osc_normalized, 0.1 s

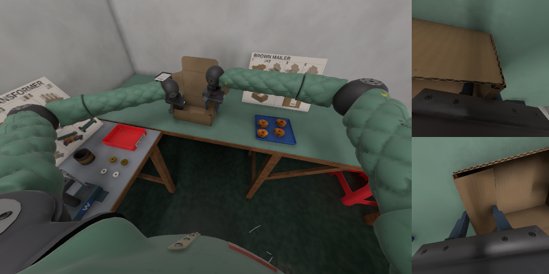R 788 130 63, 14 6 -99, 7 100 7, 50. L 800 343 25, 45 7 -89, 8 99 12, 22. Base. Camera 139 22 550, 65 15 -75, 22 -98 0

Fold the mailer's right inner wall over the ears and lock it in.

[-0.002, -0.001, -0.034, -0.037, -0.077, 0.001, 0.09, 0.000, 0.000, 0.000, 0.000, 0.000, 0.000, 0.60, 0.000, 0.000, 0.000]
